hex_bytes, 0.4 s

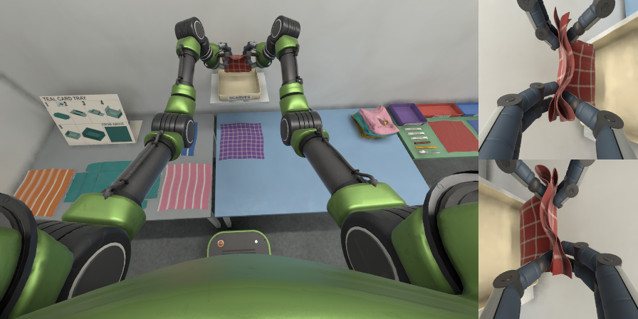R 36 451 783, -54 41 74, -1 -88 48, 1, tips 0 -8 144, 12 9 146, -12 9 146. L -53 450 778, 49 41 77, 1 88 -48, 0, tips 0 9 144, 12 -8 146, -12 -9 145. Base. Camera 1672, 0 88 47, 100 0 0

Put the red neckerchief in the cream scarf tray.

7827B48E57D68077DFFFF8008008008008008008008008007788458DD82C80B81BFFF800800800800800800800800800800800800
